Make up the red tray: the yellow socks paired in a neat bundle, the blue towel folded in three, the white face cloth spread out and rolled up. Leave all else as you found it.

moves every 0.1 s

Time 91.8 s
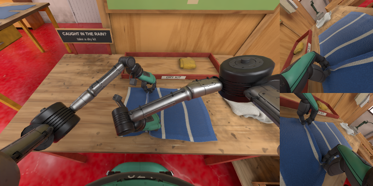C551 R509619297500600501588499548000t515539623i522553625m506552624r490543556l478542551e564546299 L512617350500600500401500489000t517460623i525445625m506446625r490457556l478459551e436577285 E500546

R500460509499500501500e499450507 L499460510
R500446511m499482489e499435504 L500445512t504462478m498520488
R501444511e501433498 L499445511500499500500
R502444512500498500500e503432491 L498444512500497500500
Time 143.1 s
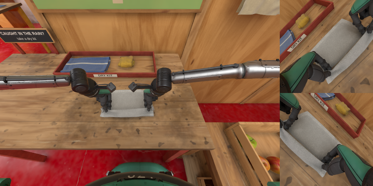C551 R510616318500594465480534592000t515535625i524549625m506551625r489543556l478542551e593532290 L459615319500594465479466408000t515465625i524452625m506448625r490457556l478458551e385530273 E500546

R500498496t502519494i498497498m500495497r500499503l501499503 L500498496t502481494i498503498m499505497r500501504l501502505
Rt500501499i500510500m500507500r501498508l501497506 L500499501t500499499i500489501m500493500r500503507
R501500503t500504500i500505500m500503500r500499505l501498507 L500499503t500495499i498494500m499498499r500502507l501502506
R501499503t500497500i500510500m500508500 Lt500501499i498490499m500494500r500501505l500501504
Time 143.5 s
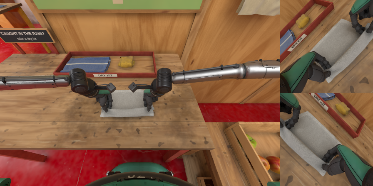C551 R510616319500594465480534592006t515536625i524556625m506557626r490541563l479539558e593532290 L459614319500594465479466408005t515464625i524444625m506443625r490460564l479461558e385530273 E500546

Rt500499500i500506500m500504500r500500502 L500499502t500501500i498494499m500497500r500500502l500500502
R500498501t500492499i500509499m500510499r500499503l500500501 L500499501t500507500i498489499m500491500r500500502l500500501
R500499502t500498500i500501500m500501500r500500502 L500499501t500504500i500497501m500497500r500500501l500500501
Rt500494500i500504500m500505500r500500502 L500499502t500508500i501495501m500494500
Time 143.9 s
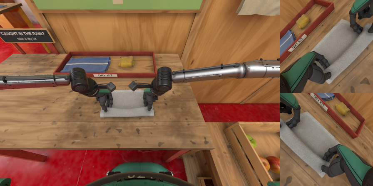C551 R510616320500594465480534592018t515531624i524564625m506564625r490540565l478539559e593532290 L459614320500594465479466408018t515469624i523435625m506436625r490460566l479461559e385530274 E500546

R500498502501500500500m500502500r500500501e498497501 L500498502501500500500t500504500i501499501m500498500
R500491501507501500500t500493500i500507500m500506500e502492499 L500491502507500500500t500507500i501495500m500494500
R500483499514501500500t500498500i500502500m500501500 L500483500514500500500t500502500i500499500m500498500
R500481494518501500500t500495500i500504500m500504500 L500481494518500500500t500505500i500496500m500495500e488498481
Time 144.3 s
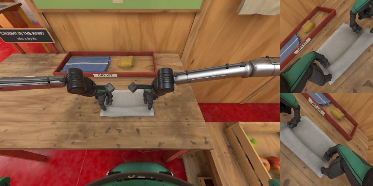C551 R510611320500597478481522596028t515526625i524568625m506568625r490540566l478539559e594529289 L459609321500597478479478405028t515474624i524432626m506432625r490460566l478461560e383529271 E500546

R500483488518500499500m500503500 L500483488518499500500m500497500e487499479
R500488480518500499500 L500487480518499500500
R500492475517500500500 L500491475517500499500
R499495481511500501500 L501495481511500499500
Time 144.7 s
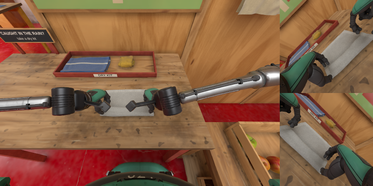C551 R510606313500600502481498598034t515522625i524571625m506571625r490540566l478539559e596529288 L459604314501600502480503402034t515477624i524429626m506429625r490460566l478461560e377531261 E500546

hold
hold
hold
hold
